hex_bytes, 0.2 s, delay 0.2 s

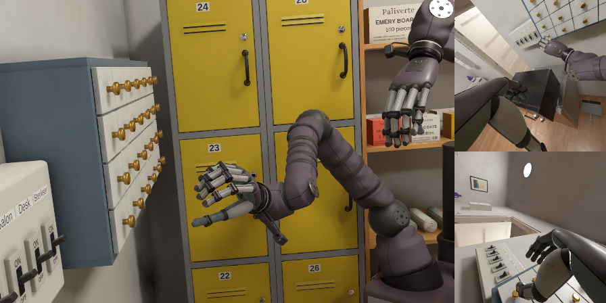R -61 248 825, -81 9 -59, 32 -77 -56, 50, tips 15 10 140, 21 75 140, 4 74 141, -12 75 136, -27 78 121. L 345 161 954, 0 100 0, 68 0 73, 114, tips 15 24 137, 21 -109 141, 4 -109 141, -13 -110 136, -28 -111 118. Camera 1565, -1 17 98, 100 8 0

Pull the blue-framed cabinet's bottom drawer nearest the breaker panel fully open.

7E47F88CF9006A17C68FD800800800800800800800800800800800800800800800800800800800800800000800800800800800800800800800800800800800800800
